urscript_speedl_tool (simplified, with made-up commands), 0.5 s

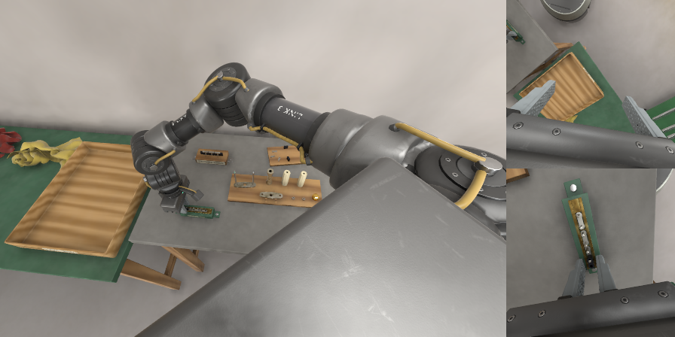R -236 655 298, 0 100 0, -10 0 -99, 19. L -573 257 83, 0 100 0, -82 0 -57, 110. Head -35 55. Camera 700, 0 82 57, 100 0 0

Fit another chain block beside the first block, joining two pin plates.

right: speedl(in_tool([0.051, -0.037, -0.087, 0.01, 0.00, 0.18]), a=5)
right: rq_move(210)
left: speedl(in_tool([0.000, 0.000, 0.000, 0.00, 0.00, 0.00]), a=5)
left: rq_move(0)
set_head([0.00, 0.00])
